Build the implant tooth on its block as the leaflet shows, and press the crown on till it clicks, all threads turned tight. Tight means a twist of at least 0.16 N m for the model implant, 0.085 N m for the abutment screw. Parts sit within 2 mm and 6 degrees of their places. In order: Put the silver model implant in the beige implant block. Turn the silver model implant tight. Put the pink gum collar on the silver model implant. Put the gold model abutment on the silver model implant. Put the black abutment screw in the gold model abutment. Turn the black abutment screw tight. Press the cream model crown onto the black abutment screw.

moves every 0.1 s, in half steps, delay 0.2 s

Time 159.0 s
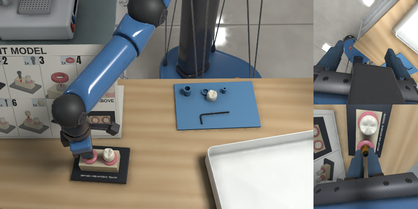C559 R453738350500600500521500402015e495671417 L653697388500600500417500444094e635662462

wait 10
R502498501500502500500
R502498501500510500500
R502498501500518500500
R500498500500498500500
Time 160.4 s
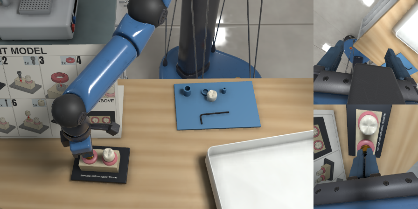C559 R453738350500600500519500402008e495671417 L653697387500600500417500444094e635662462

hold
hold
hold
hold
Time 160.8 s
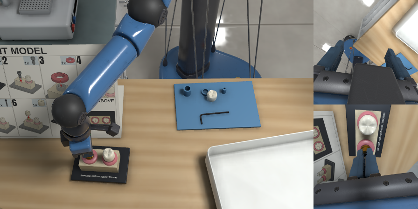C559 R453738350500600500518500402008e495671417 L653697388500600500417500444094e635662462

R502498501500500500510
R502498501500500500507
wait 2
R499500502
hold
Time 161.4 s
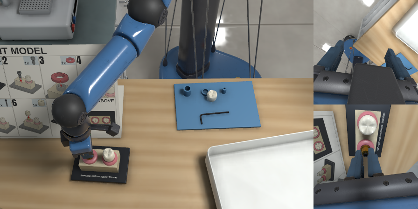C559 R453738350500600500518500402015e495671417 L653697387500600500417500444094e635662462

hold
hold
R500486500
R504472501
R516462502500504500500
